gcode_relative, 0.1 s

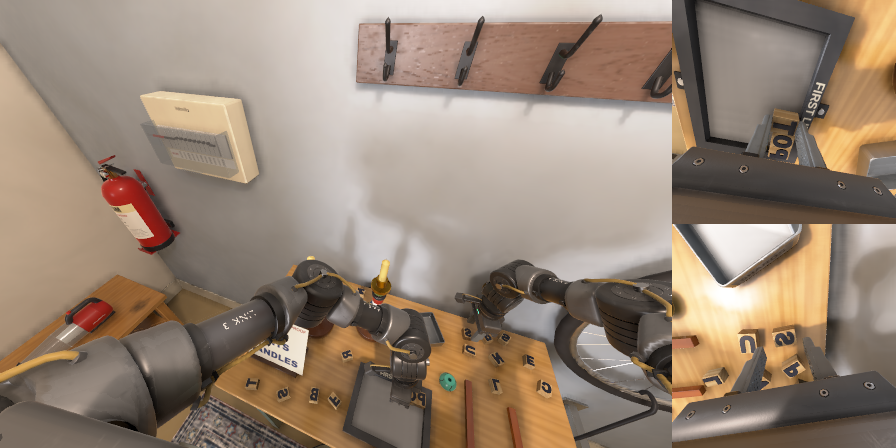R 571 -367 54, 0 0 -100, 100 -3 0, 52. L 353 -126 42, -2 -10 -99, 99 -17 0, 33. Base. Camera 133 16 822, 75 15 -65, 19 -98 0

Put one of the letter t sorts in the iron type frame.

T2 G91 G1 X1.3 Y-1.8 Z-1.3 A0.0 B0.0 C0.0 S0.0
